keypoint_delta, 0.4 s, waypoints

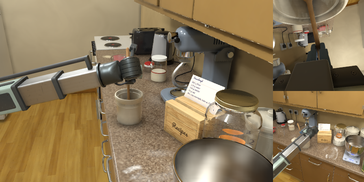R -30 361 962, -7 44 90, -100 1 -8, 10. Camera 552, 1 41 91, 100 -1 0

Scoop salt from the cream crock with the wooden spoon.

R496490527495551466516552467
